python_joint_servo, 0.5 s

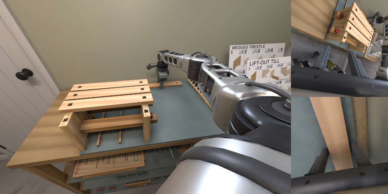R joints 77 52 -87 34 89 -74 -75, 525 -565 30, 9 -6 -99, 83 -54 11, 56. L joints 97 61 -71 103 -56 77 -149, 437 162 326, 13 -68 -72, -33 -72 62, 44. Torso joints 458. Base. Camera 104 -56 460, 57 -51 -64, -66 -75 0
right.servo_j([1.348, 0.909, -1.512, 0.597, 1.562, -1.290, -1.302])
right.gripper.move(0.056)
left.servo_j([1.699, 1.064, -1.240, 1.796, -0.985, 1.339, -2.606])
left.gripper.move(0.044)
torso.move(0.458)
base.move(0.000, 0.000, 0.000)

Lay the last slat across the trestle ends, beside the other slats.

right.servo_j([1.346, 0.903, -1.511, 0.587, 1.563, -1.288, -1.307])
right.gripper.move(0.034)
